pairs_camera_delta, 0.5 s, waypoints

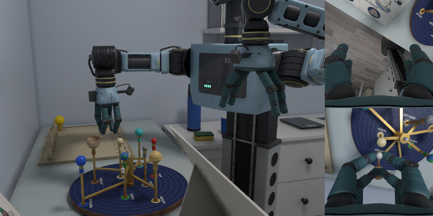R -169 64 968, 1 98 22, 51 18 -84, 6, tips 18 -10 131, 19 12 131, -19 5 130, -19 -6 130. L 205 -7 712, 1 98 21, -70 -14 70, 112, tips 19 66 131, 19 -66 131, -19 -66 131, -19 66 131. Base. Camera 448, 0 -98 -21

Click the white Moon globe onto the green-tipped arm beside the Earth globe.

R: position x=+54 y=+9 z=-148 rotation rx=-0.8 ry=-47.8 rz=-10.2 grip=-6 thumb thumb_x=+0 thumb_y=+10 thumb_z=-4 index index_x=+0 index_y=-18 index_z=-8 middle middle_x=+0 middle_y=-14 middle_z=-7 ring ring_x=+0 ring_y=+14 ring_z=-7 | L: position x=+0 y=+0 z=+0 rotation rx=+0.1 ry=+0.0 rz=+0.1 | base forward=+0 left=+0 turn_left=+0.0
